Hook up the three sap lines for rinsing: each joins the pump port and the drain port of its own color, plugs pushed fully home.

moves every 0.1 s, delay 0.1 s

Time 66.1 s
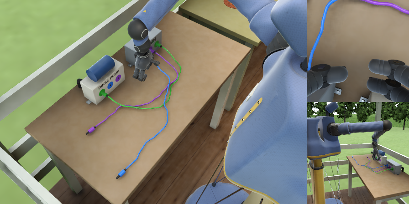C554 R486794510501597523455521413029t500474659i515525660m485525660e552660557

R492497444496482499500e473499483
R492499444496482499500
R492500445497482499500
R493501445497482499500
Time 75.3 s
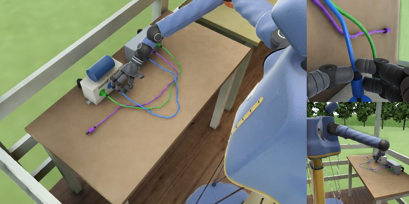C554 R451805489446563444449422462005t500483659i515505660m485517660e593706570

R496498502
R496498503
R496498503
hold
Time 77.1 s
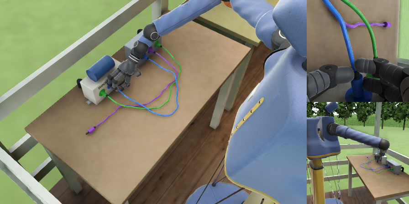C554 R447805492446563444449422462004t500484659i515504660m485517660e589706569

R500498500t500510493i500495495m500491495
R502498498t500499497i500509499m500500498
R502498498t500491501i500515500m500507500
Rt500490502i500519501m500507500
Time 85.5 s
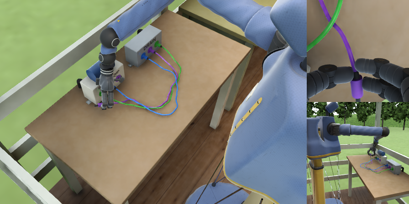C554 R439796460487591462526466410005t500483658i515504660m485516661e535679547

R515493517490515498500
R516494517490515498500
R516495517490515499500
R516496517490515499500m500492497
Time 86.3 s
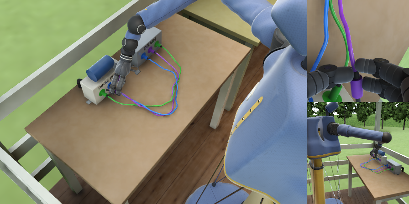C554 R452793476470579446483440422005t500483659i515504660m485516661e570690566

R516503516490515499500t500508496m500492496e540510511
R516505515490515499500t500509495m500491496
R516506515491515499500
R515507516491515499500t500510494i500492495m500490495
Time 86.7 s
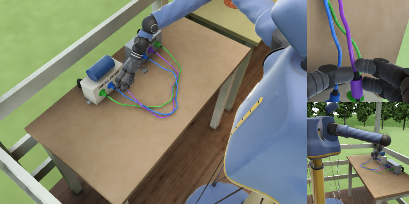C554 R459795484459571443464430438005t500483659i515504660m485516661e588695571

R515509517490515499500t500509495i500493496m500491496
R512510518490514499500t500508496i500494497m500492497
R508513521492512499500t500510495i500493496m500491496
R503514521494509499500t500509495
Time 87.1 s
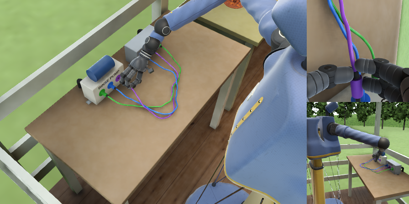C554 R464799492448564444451424458005t500483659i515504660m485516661e603700573

R497511516t500508496i500494497m500492496
R494507509
R496503503
hold
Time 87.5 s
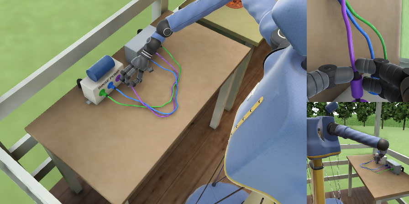C554 R463804499445562444448422464005t500483659i515504660m485516661e606703572

hold
R499499502501497501500
R496499506501494501500e490496500
R494499505500495500500
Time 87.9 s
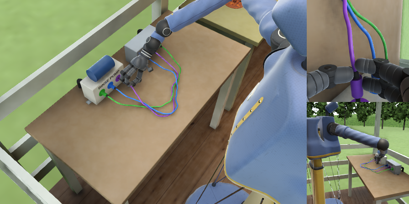C554 R462805500446562443450422462005t500483659i515504660m485516661e605703572

R495498503
R496498502
R497498502
R497498502
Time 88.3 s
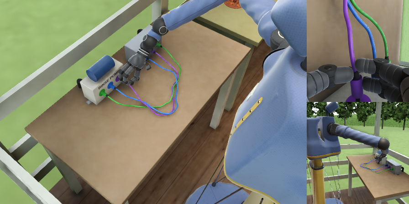C554 R460805502448562441451422460005t500483659i515504660m485516661e602702572

R496498502
R497499501
hold
Rt500510495i500493496m500491496
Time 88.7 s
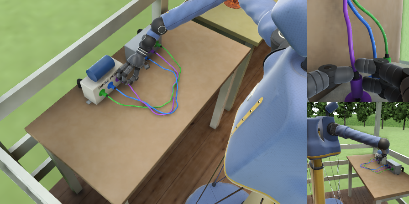C554 R459805503449562441451422460005t500483659i515504660m485516661e601702572

Rt500512494i500491495m500489495
Rt500514492i500490494m500487494
R499498501t500515491i500489493m500486493
R497498502t500516490i500487492m500485492
R496498502
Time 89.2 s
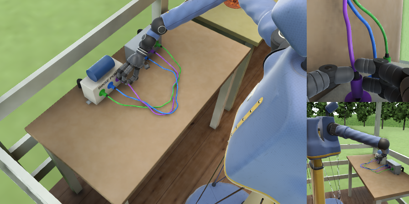C554 R458805503448562441451422460004t500483659i515504660m485516661e601702572

R496498502
R497498502
R496498503
R495498504
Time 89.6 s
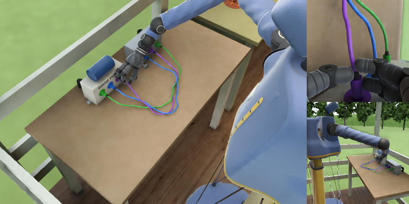C554 R457805504449562441451422460004t500483659i515504660m485516661e600702572

R495498504
hold
Ri500488492
R501498500t500510493i500496495m500491494
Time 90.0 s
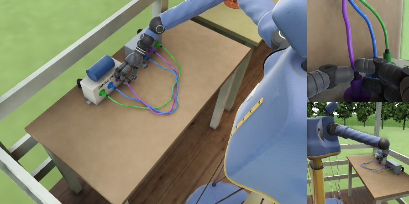C554 R456805505448562441451422460004t500483659i515504660m485516661e599703572

R503498498t500500498i500510499m500501498
R503498498t500492501i500519500m500508499
Rt500490502i500519501m500508500
Rt500490502i500514501m500508500
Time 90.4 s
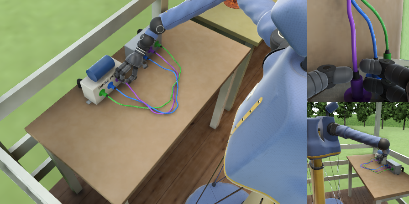C554 R456805505448562441451422460016t500480659i515515659m485520660e600703572

Rt500496499i500506500m500503500
R502498498
R505494501t500501499
R510488505
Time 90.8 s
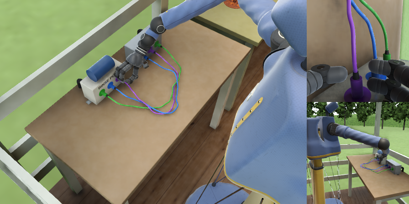C554 R457804505448562441451422460029t500473658i515524660m485525660e600702572

R517479505
R522471501
R527465492e527481505
R530462481
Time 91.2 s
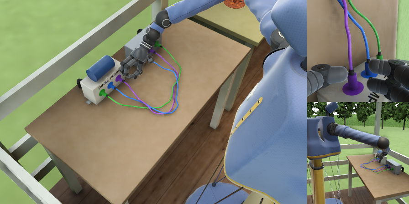C554 R465795506448562442451422460029t500474659i515524660m485525660e609698574

R532462473
R533466471
R533469472
R531472475
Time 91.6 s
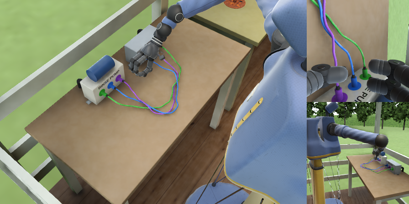C554 R479779495448563442451422460029t500474659i515524660m485525660e622691575

R524480481
R514487487
R506492493
hold
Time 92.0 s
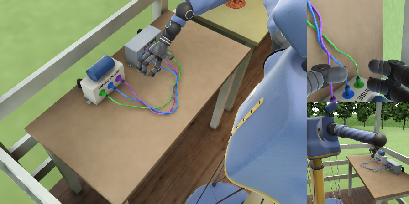C554 R488772488448562442451422460029t500474659i515525660m485525660e631688575

hold
hold
hold
hold
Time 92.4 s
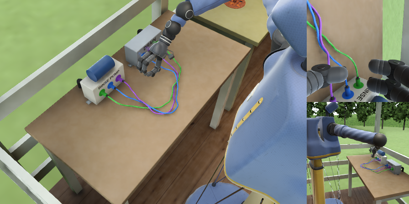C554 R488772489448562441451422460029t500474659i515525660m485525660e631688575

hold
hold
hold
hold
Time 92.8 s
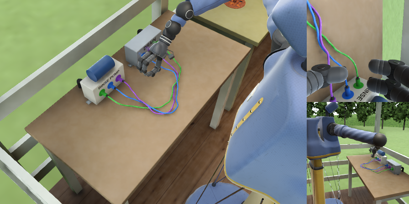C554 R488771489448562441451422460029t500474659i515525660m485525660e631688575

hold
hold
hold
hold
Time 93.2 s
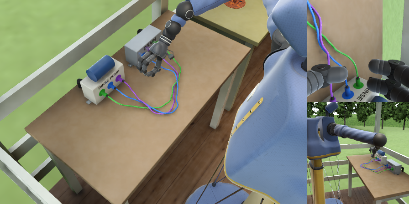C554 R488772489448562441451422460029t500474659i515525660m485525660e631688575

done
